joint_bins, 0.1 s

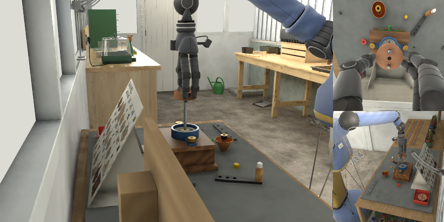R joints 129 22 -122 98 -70 33 79, 782 -94 270, 0 0 -100, 14 99 0, 69, tips 0 -45 182, 15 46 183, -15 46 183. Torso joints 592. Base. Camera 1203 888 487, -33 -91 -27, -94 34 -1

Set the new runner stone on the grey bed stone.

126 128 128 129 129 126 129 90 128 128 128 128 128 128 128 128 128 128 128 128 128
